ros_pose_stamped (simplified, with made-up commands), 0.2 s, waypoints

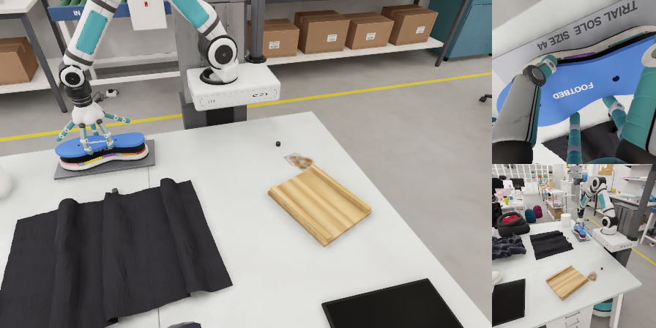R 136 -471 99, 0 0 -100, 98 22 0, 93, tips 0 -51 156, 120 -39 122, 33 45 153, -32 47 153, -118 -38 124. Base. Camera 1130 -211 765, -72 22 -66, 28 96 2
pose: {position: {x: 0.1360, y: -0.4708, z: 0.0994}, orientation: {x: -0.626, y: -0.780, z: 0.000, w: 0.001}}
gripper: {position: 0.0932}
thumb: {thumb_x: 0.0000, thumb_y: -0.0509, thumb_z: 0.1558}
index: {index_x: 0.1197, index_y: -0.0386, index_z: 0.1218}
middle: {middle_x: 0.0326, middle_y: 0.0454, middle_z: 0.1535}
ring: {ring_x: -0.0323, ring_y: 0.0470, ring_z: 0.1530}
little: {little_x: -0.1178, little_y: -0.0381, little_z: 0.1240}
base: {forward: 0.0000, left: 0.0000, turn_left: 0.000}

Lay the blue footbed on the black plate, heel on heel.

pose: {position: {x: 0.1367, y: -0.4708, z: 0.0950}, orientation: {x: -0.619, y: -0.785, z: -0.001, w: 0.001}}
gripper: {position: 0.0790}
thumb: {thumb_x: 0.0000, thumb_y: -0.0405, thumb_z: 0.1552}
index: {index_x: 0.1195, index_y: -0.0388, index_z: 0.1223}
middle: {middle_x: 0.0314, middle_y: 0.0391, middle_z: 0.1529}
ring: {ring_x: -0.0315, ring_y: 0.0399, ring_z: 0.1530}
little: {little_x: -0.1176, little_y: -0.0382, little_z: 0.1244}
base: {forward: 0.0003, left: 0.0000, turn_left: 0.000}
